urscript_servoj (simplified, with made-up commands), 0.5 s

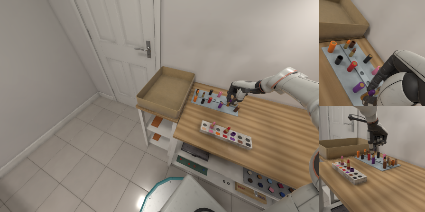R joints -13 16 93 18 50 -67, 658 242 107, 2 1 -100, 65 76 1, 0, tips 22 50 176, 23 81 178, 9 61 93, -14 58 83, -30 58 75. Torso joints 347. Base. Camera -4 213 611, 46 47 -75, 72 -70 0
servoj([-0.2348, 0.2843, 1.6238, 0.3227, 0.8684, -1.1760])
rq_move(255)
set_thumb([0.022, 0.050, 0.176])
set_index([0.023, 0.081, 0.178])
set_middle([0.009, 0.061, 0.093])
set_ring([-0.014, 0.058, 0.083])
set_little([-0.030, 0.058, 0.075])
set_torso([0.347])
set_base([0.000, 0.000, 0.0000])

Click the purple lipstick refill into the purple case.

servoj([-0.1307, -0.0321, 2.0161, 0.4047, 0.8233, -1.2637])
set_thumb([0.024, 0.066, 0.171])
set_index([0.025, 0.066, 0.172])
set_middle([0.009, 0.064, 0.089])
set_ring([-0.014, 0.060, 0.080])
set_little([-0.030, 0.059, 0.073])
set_base([0.000, 0.000, -0.0001])
